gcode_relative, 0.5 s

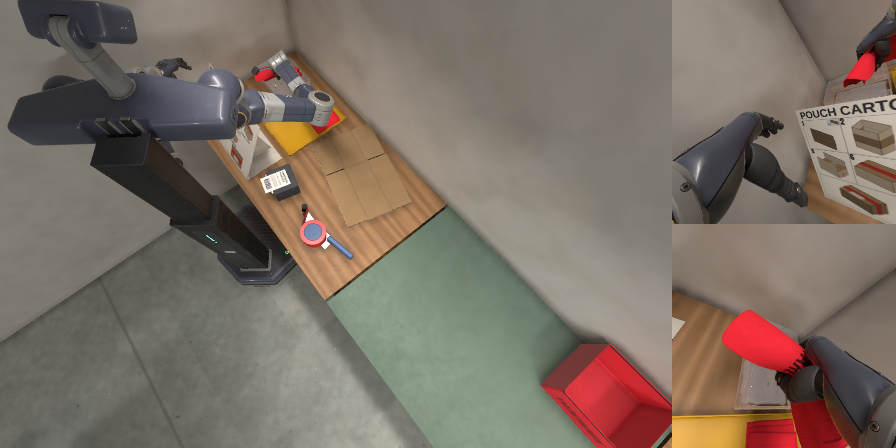R 562 -254 168, 9 2 -100, 96 27 10, 0, tips 20 48 120, 22 63 127, 3 58 125, -13 53 122, -28 53 110. L 429 98 303, 25 -6 -97, -93 25 -26, 96, tips 15 12 123, 21 -106 124, 4 -106 125, -13 -107 122, -28 -104 102. Base. Camera -542 -546 1266, 34 4 -94, -1 -100 -4

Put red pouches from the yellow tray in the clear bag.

T1 G91 G1 X47.0 Y8.1 Z-3.8 A2.0 B-3.7 C-30.2 S0.0
T1 M100 (index) -0.4 -1.0 -0.6
